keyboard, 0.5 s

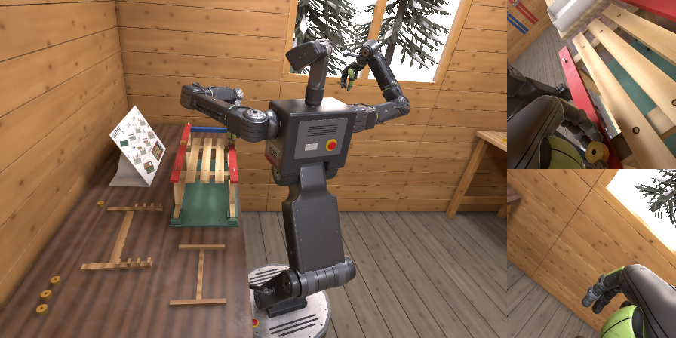R 495 354 1557, 0 100 0, -19 0 98, 34, tips 15 22 125, 24 71 126, 6 72 126, -10 40 66, -22 39 60. L -62 611 1368, 2 100 2, -9 -1 100, 19, tips 15 -30 124, 24 -63 125, 6 -65 125, -11 -42 56, -22 -42 51. Base. Camera 831, 4 48 87, 100 -7 0

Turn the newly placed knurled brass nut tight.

L> d1 r1 e30 z10 thumb 1 16 3 index 1 -11 2 middle 0 -10 2
